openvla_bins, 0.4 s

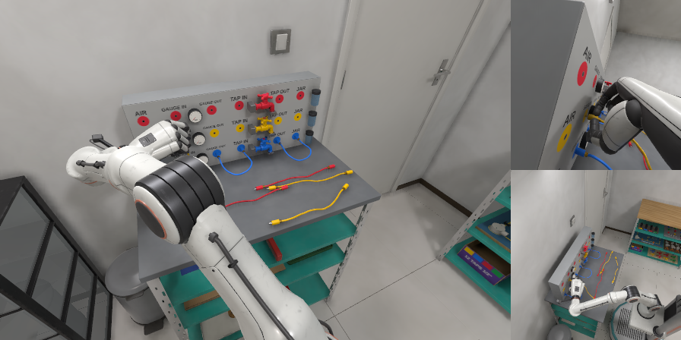R -245 -91 829, 36 10 93, 68 -70 -19, 0, tips 26 51 155, 28 78 157, 9 64 90, -15 61 80, -31 59 72. Base. Head -23 38. Camera 586, 0 -78 -62

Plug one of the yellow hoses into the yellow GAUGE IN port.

126 128 130 133 132 134 0 129 136 124 130 120 122 128 128 128 128 128 128 128 128 128 128 128 128 128 128
